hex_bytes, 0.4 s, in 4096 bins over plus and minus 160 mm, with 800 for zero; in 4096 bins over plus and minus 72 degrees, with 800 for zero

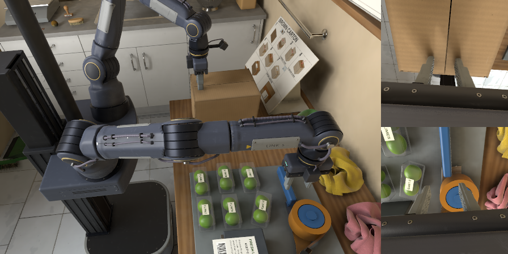R 280 656 409, 0 100 1, 100 0 7, 50. L 10 577 809, 0 100 0, 9 0 -100, 37. Base. Camera 1657, -3 71 71, 100 5 0

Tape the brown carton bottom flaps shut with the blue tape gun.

83782A9418008008008C7800800800800800800ABB800800800
